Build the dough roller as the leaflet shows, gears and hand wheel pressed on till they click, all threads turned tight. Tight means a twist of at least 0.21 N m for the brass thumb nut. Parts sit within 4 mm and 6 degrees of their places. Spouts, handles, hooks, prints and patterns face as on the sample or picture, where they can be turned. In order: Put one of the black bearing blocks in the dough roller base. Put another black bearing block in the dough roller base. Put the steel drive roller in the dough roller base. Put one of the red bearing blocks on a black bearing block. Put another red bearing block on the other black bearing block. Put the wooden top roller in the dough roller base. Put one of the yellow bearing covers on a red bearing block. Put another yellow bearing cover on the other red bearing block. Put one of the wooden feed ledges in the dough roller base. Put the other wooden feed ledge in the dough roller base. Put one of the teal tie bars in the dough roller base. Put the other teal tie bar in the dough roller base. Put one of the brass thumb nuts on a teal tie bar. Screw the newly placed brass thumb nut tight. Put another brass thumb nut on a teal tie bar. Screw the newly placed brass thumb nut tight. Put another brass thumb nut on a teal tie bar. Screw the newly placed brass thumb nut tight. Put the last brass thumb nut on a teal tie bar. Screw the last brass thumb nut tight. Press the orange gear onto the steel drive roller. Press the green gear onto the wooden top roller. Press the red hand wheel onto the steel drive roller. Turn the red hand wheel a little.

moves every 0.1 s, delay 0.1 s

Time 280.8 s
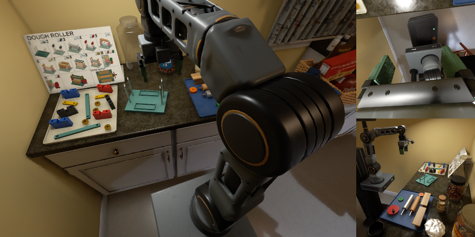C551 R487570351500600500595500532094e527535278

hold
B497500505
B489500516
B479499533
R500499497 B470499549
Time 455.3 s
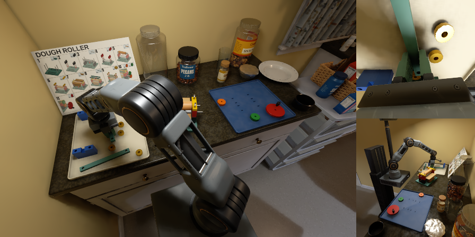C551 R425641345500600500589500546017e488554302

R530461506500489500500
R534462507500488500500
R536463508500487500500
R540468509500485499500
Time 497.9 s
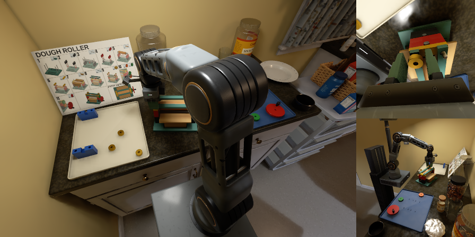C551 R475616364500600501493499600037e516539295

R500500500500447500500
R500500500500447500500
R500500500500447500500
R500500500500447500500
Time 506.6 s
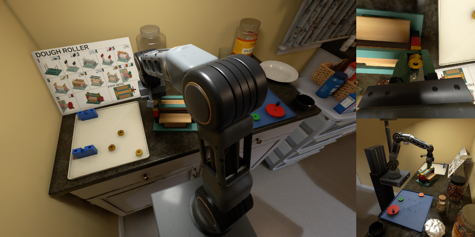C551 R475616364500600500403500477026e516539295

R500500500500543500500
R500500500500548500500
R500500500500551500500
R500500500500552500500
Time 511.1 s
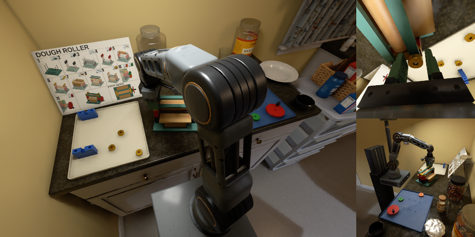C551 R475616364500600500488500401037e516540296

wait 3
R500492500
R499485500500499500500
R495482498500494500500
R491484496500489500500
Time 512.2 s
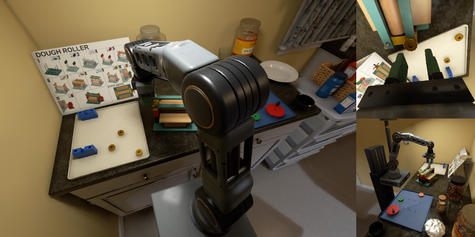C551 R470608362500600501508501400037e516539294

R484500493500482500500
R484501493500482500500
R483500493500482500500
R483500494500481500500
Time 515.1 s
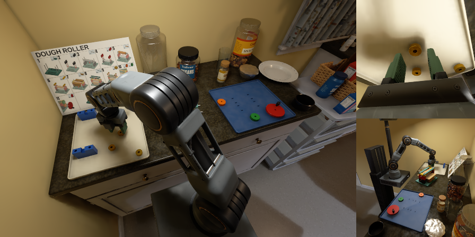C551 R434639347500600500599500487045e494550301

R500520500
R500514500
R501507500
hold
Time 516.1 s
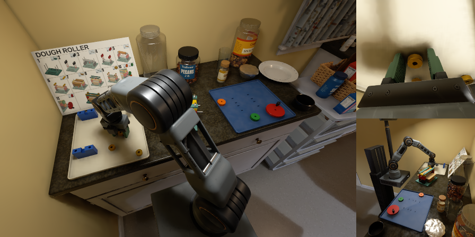C551 R435647347499600500599501487042e491552304

R500500500500500500467
hold
hold
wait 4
R500492500
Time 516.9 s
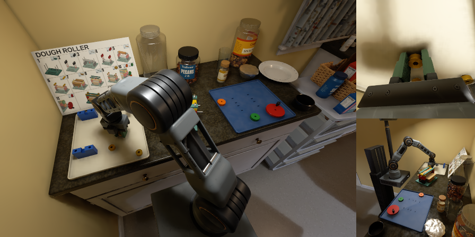C551 R434647347499600500599501487025e491552304

R502484501500499500500
R508474502500496500500
R515467503500492500500
R521459504500488500500
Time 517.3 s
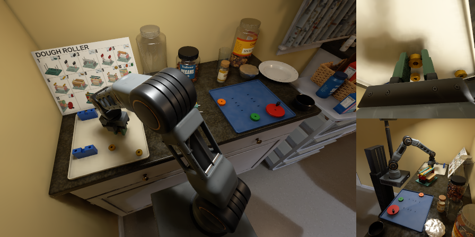C551 R436641348499600500599501490025e494550302

R526455505500485499500
R528454506500483499500
R529455506500483500500
R530460506500482500500
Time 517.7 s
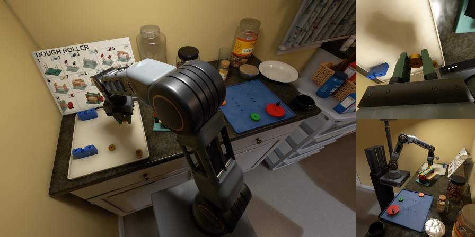C551 R446622350499600501599501511025e505543296

R531468506500482499500
R532479506500481499500
R532488507500481499500
R532495507500481500500
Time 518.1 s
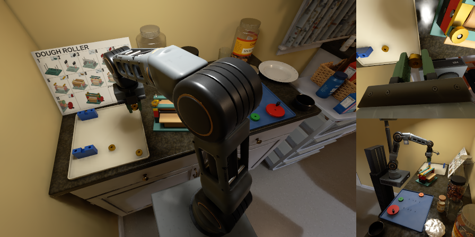C551 R461608352499600501591500541025e516538290

R531498507500481500500
R531500506500482500500
R532500506500482499500
R532500506500481499500
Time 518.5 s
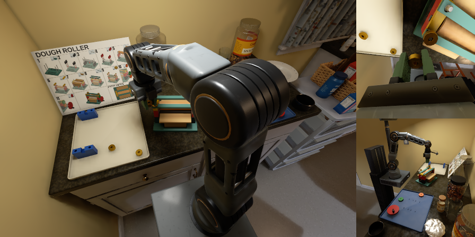C551 R473607355499600500579501561025e520537287

R532499507500481500500
R532500507500481500500
R532500507500481500500
R531500506500481499500
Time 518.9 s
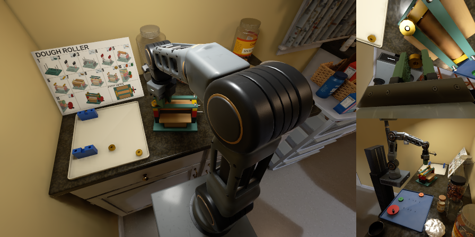C551 R487607358499600500559500581025e524536285

R531499506501481499500
R532498506501481500500
R532498506500481500500
R532498507500481499500
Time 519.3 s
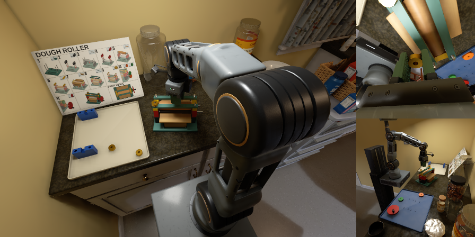C551 R501607361499600501534500594025e527536283

R531498507500482499500
R527499506500484500500
R522503504500487500500
R514509503500492500500
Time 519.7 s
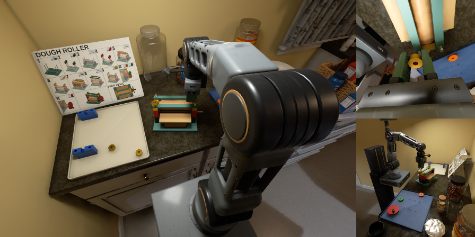C551 R514606363499600500508500600025e528536283

R506512501500496500500
R501508500
R500503500
hold
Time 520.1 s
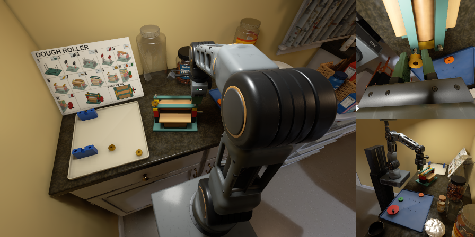C551 R518610364499600500499500600025e528536284

hold
R500500500
R500502500
R500504500500501499500
R500504499
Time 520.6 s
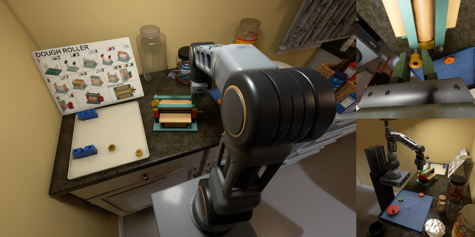C551 R518611364499600500500500600025e528536284

R500504499
R500505500
R500505500
R500505500
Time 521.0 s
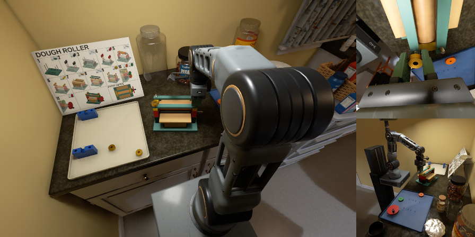C551 R518613364500600500500500600025e528536285

R500505500
R500505500
R500504500
hold
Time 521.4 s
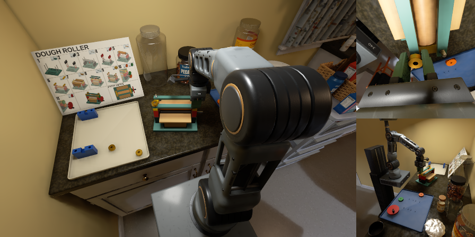C551 R518615364500600500500500600025e528536285

hold
R501501500501517500500
R501501500501535500500
R500501500500547500500
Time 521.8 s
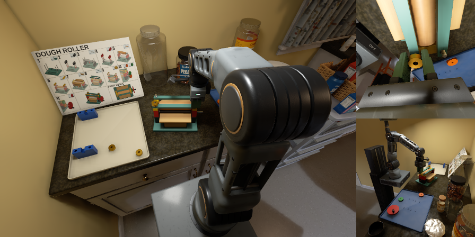C551 R518615364500600500509500600025e528536286

R500501500500552500500
R500501499501555500500
R500501499500556500500
R500501499500556500500
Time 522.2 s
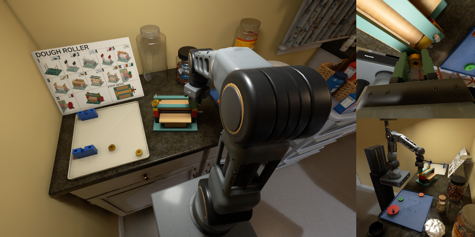C551 R518615364500600500574500567025e528536285

R500501499500556500500
R500501500500556500500
R500501500500556500500
R500501500500555500500
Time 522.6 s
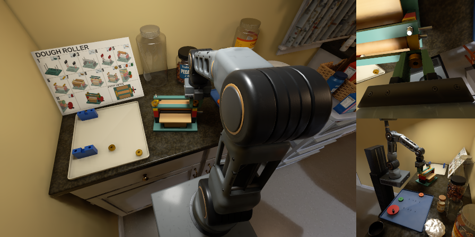C551 R517615364500600500600500492025e528536285

R499501500500555500500
R499501500500556500500
R499501500500556500500
R499501500500555500500
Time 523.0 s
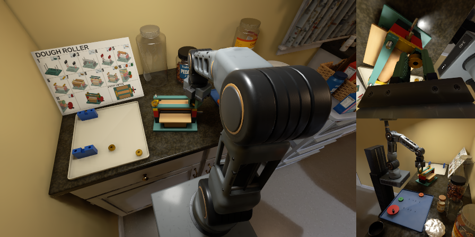C551 R517615364500600501562500422025e528536285

R500501500500555500500
R500501500500556500500
R500501501500556500500
R500501501500555500500
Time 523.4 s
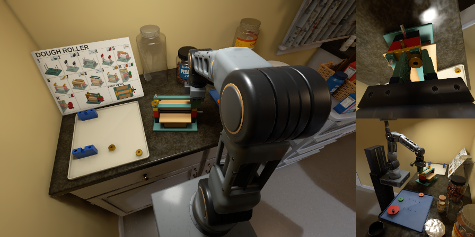C551 R517615364500600501485501401025e528536286

R500501501500554500512
R500501501500550500500
R500501501500542500500
R500501501500525500500
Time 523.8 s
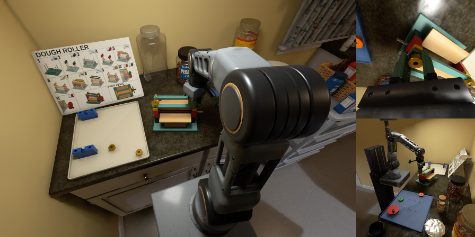C551 R517615364500600500420500441027e528536286

hold
hold
hold
R500499500500500500500
hold
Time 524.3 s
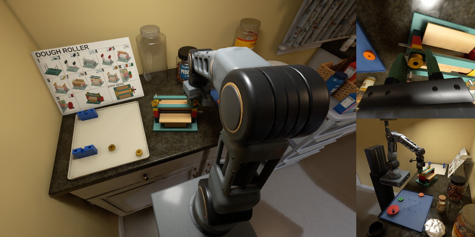C551 R517616364500600500408500460037e528536286

hold
hold
R500500499500484500500
R500500499500466500500
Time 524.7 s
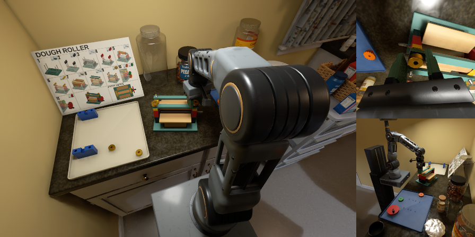C551 R517616364500600500409500458037e528536286

R500500499500455500500
R500500500500450500500
R500500500500447500500
R500500500500447500500
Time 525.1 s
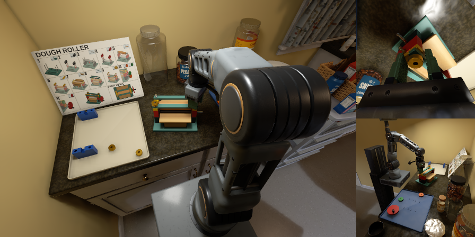C551 R517616364500600501457501410037e528536286

R500500500500447500500
R500500500500447500500
R500500500500447500500
R500500500500447500500
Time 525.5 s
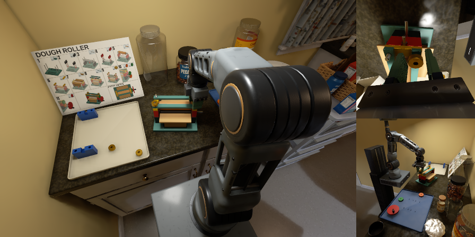C551 R517616364500600501533501406037e528536286

R500500500500447500500
R500500500500447500500
R501500500500447500500
R501500500500447500500
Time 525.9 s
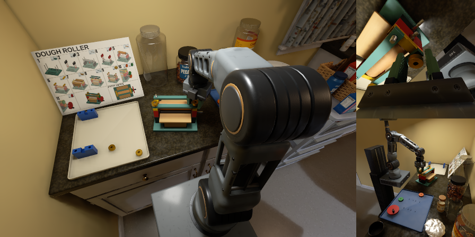C551 R517616364500600501590500457037e528536285

R500500500500447500500
R500500500500447499500
R500500500500447499500
R500500500500447500500
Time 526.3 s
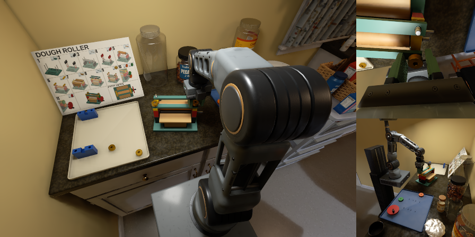C551 R518616364500600501594499534037e528536285

R500500500500447500500
R500500500500447500500
R500500500500447500500
R500500500500447500500
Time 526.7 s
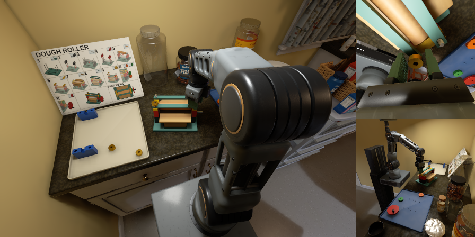C551 R517616364500600501542499591037e528536285

R500500500500447500500
R500500500500447500500
R500500500500447500500
R500500500500447499500
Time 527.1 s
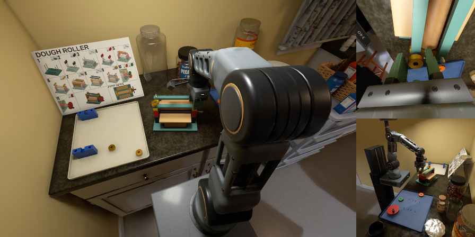C551 R517616364500600500465499594037e528536286

R500500500500447500500
R500500500500448500463
R500500501500453500500
R500500500500460500500
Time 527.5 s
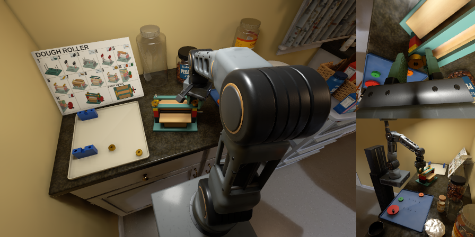C551 R517616364500600500410500543037e528536286

R500500500500476500500
hold
hold
R500499500500500500500
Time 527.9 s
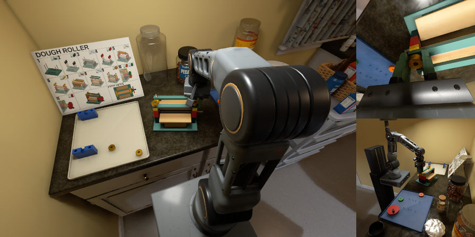C551 R517616364500600500401500514025e528536286

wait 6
R500499500500517500500
R500499500500534500500
R500499500500545500500
R500499500500550500500
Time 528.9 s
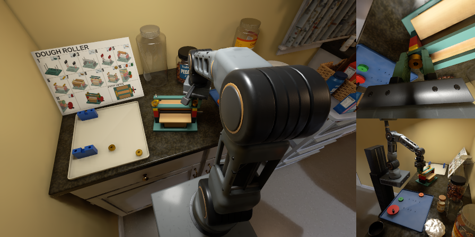C551 R517616364500600500408500538025e528536286

R500499500500552500500
R500499500500553500500
R500499500500553500500
R500499500500553500500
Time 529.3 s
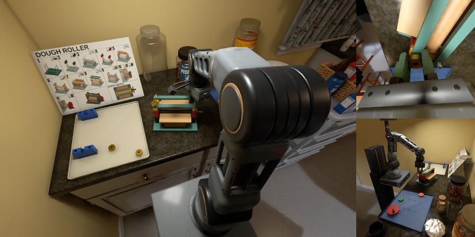C551 R517616364500600500459500591025e528536286

R500499500500553500500
R500499500500553500500
R500499500500553500500
R500499500500553500500
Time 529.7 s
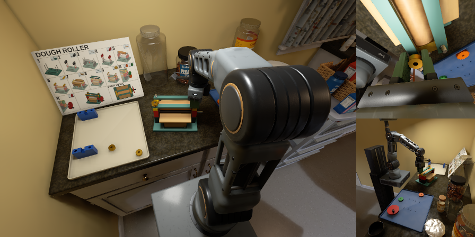C551 R517616364500600500536500593025e528536286

R500499500500553500500
R500499500500553500500
R500499500500553500500
R500499500500553500500
